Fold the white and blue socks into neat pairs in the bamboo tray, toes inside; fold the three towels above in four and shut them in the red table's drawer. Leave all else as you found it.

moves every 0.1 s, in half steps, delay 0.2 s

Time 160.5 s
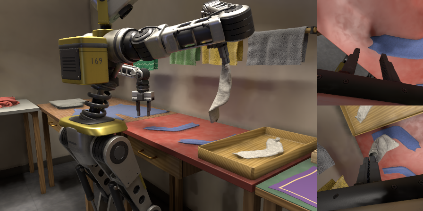C510 R569503513532593518419537455002e554475435 L478572582500600500594500466045e419503621

R515496449500512500500
R515496451498510500500
R515496451498510500500
R513496451500510500500
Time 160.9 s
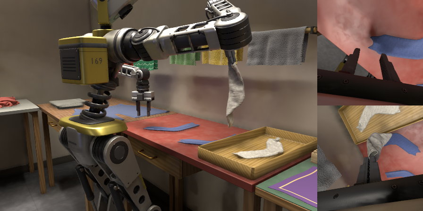C510 R573502501534593516415537462002e550482427 L478572582500600500594500466045e419503621

R509500455500508500500
R504506460500506500500
R502508462500506500500e481534484
R502508462500506500500e481532484
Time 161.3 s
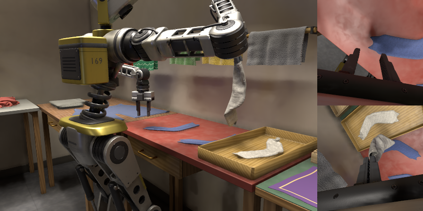C510 R575502491535593513413537467002e545487422 L478572582500600500594500466045e419503621

R500510464500504500500e479528484 L500500500
R500510462498504500500e476524480
R502510462498506500500e477520484
R502508462500506500500e472516479
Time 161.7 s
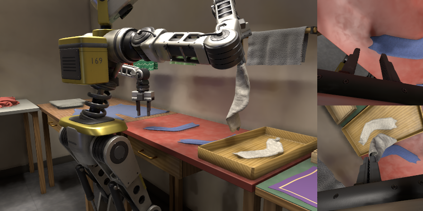C510 R575504483535593512412537470002e541494418 L478572582500600500594500466045e419503621

R500510462500506500500e470514479
R500510462e468508479
R502508462500504500500e466508477
R502508462500506500500e466506479
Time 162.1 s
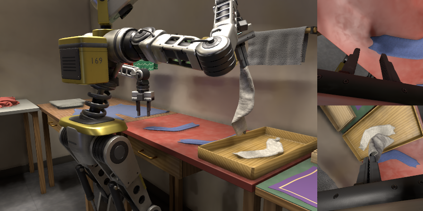C510 R576506475536593511411537474002e534497414 L478572582500600500594500466045e419503621

R502508462500506500500e466506479
R502510464500504500500e464500478
R501514474e468496483
R499516486500502500500e473496485
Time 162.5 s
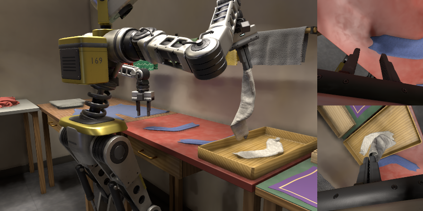C510 R576507468536593510410537476002e529498411 L478572582500600500594500466045e419503621

R497520492e479502490
R499518494e481500490
R498512496
hold
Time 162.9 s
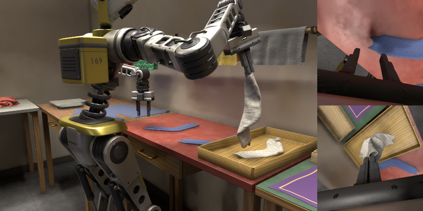C510 R576511464536593509410537477002e522498407 L478572582500600500594500466045e419503621

R500500500
hold
hold
hold
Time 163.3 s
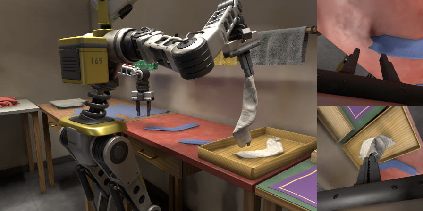C510 R576512463536593509410537477002e521497406 L478572582500600500594500466045e419503621

hold
hold
hold
hold
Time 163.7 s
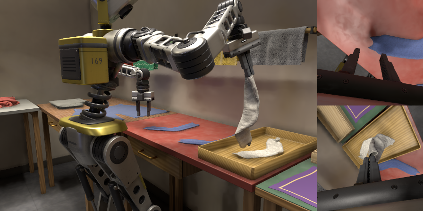C510 R576512463536593509410537477002e521497406 L478572582500600500594500466045e419503621

hold
hold
hold
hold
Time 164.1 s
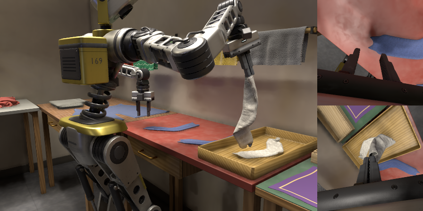C510 R576512463536593509410537477002e521497407 L478572582500600500594500466045e419503621

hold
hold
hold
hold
